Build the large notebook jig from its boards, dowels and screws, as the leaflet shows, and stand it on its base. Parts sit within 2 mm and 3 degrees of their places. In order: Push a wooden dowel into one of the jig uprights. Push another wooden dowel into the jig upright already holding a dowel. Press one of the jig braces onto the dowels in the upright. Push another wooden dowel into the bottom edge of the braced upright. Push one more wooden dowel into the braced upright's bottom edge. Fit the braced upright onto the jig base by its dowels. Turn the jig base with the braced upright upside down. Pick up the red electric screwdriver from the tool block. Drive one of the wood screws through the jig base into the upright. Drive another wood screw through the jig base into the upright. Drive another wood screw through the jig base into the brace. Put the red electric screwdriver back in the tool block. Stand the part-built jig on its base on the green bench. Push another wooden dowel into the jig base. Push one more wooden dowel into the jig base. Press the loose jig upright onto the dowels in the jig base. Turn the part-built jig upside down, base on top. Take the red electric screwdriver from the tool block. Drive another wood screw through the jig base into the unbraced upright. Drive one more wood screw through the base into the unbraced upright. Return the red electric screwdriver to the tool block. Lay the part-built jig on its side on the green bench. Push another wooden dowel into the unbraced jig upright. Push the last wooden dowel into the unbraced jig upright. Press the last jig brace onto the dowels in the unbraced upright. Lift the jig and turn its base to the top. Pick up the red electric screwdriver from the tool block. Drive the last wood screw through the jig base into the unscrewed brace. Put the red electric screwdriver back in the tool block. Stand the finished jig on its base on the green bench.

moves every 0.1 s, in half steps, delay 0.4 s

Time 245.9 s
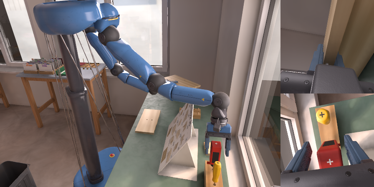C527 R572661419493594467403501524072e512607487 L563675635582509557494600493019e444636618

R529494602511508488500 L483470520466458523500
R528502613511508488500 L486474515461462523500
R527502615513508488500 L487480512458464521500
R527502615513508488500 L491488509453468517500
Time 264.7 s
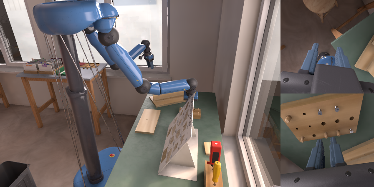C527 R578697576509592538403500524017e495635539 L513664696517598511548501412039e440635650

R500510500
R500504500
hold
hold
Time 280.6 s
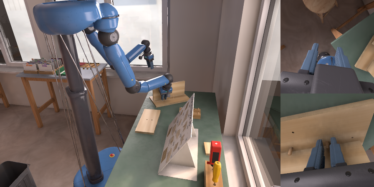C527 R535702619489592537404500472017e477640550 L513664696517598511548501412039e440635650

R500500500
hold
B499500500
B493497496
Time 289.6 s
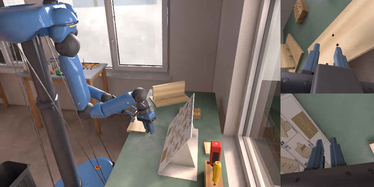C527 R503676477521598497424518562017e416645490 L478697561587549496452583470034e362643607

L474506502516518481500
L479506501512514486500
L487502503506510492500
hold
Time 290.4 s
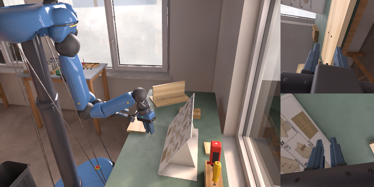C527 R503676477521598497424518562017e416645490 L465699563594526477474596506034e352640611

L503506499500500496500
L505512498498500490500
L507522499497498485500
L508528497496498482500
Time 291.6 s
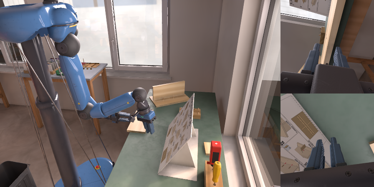C527 R503676477521598497424518562017e416645490 L469708561597502477498600501034e371645600

hold
hold
L500500500500500500466
hold
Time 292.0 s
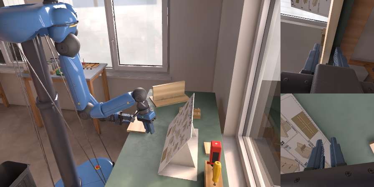C527 R503676477521598497424518562017e416645490 L475709560597500477500600501034e376645597

hold
hold
hold
hold
hold
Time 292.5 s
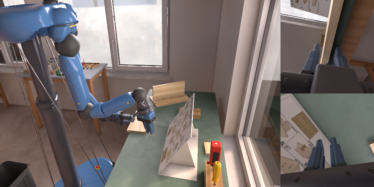C527 R503676477521598497424518562017e416645490 L475710560597500477500600500033e376645596

hold
R485500503 L500494500
R465498507 L500490500
R444498509 L499482502
R429498511 L497472501
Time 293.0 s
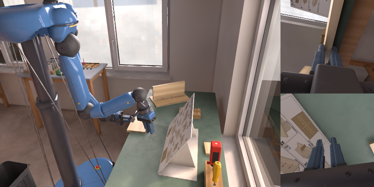C527 R503676477521598497424518562017e416645490 L475710560597500477500600500014e376645597

R436498510 L498462499
R456498507 L498454499
R480500503 L500440500
L502424501
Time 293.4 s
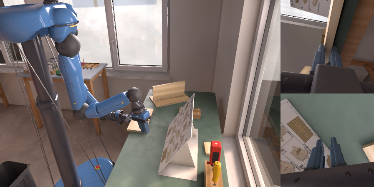C527 R492676479521598497424518562017e405645492 L475706560597501477499600501014e372645599

R500502500 L502410501
L500398500
L498400499
L498412499
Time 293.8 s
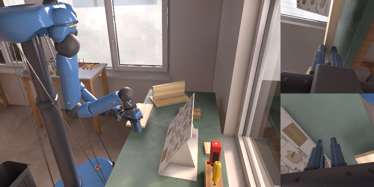C527 R486676480521598497424518562017e399645493 L475694560597501476499600501014e363643604

L499436497
L501460498
L501480498
hold
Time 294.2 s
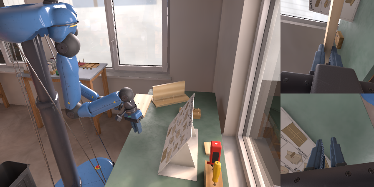C527 R486676480521598497424518562017e399645493 L475674560597501476499600501014e354641609

hold
hold
hold
hold
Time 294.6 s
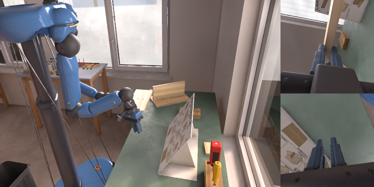C527 R486676480520598497424518562017e399645493 L475669560597501476500600501014e352640610

B504501502
B510504506
B518508510
R504500505 B525511513
B531513515
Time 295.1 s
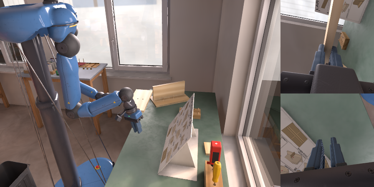C527 R486676480521598497424518562017e400645493 L475668560597500477500600501014e353640610

L504500505499500497500 B535515518
L502498501 B537516520
B538517521
B538516520
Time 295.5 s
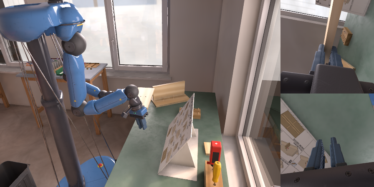C527 R497676492521598498421518559017e410645502 L483668571598500480500600501014e358640616

B536516519
B533514518
B529513516
B524510513
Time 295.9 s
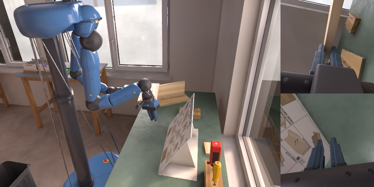C527 R514676512521598499418518554017e426645516 L495669590599500487500600501014e368640627

B517507509
B510504505
hold
hold
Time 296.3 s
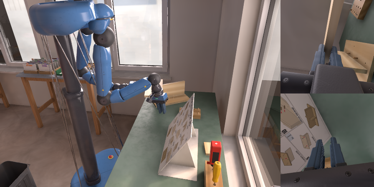C527 R526676529521598500415518550017e438645528 L504669606600500492500600501014e374640636

hold
hold
hold
hold
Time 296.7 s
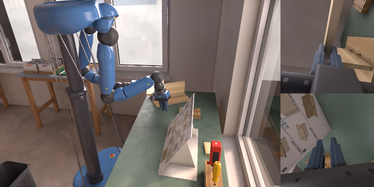C527 R528676531521598500415518549017e440645530 L505669608600500492500600501014e376640638

hold
hold
hold
L500494500501498498500
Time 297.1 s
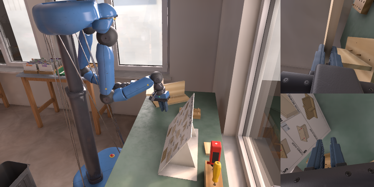C527 R528676531521598500415518549017e440645530 L505669608600500492500600501014e375640638

L504490500500496500500
L509484500499494502500
L510478498500492504500
L513474496500490509500
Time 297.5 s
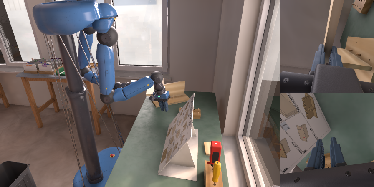C527 R528676531521598500415518549017e440645530 L505668608600500493500600501014e376640638

L516470495501490512500
L519470494500494513500
L522472491501498516500
L523472489500502518500
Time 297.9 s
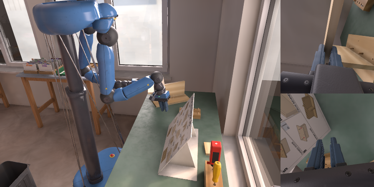C527 R528676531521598500415518549017e440645530 L507665609600506500494600500014e377640639

L523476489500506518500
L526480489502510519500
L527482487503516521500
L526484484503522524500
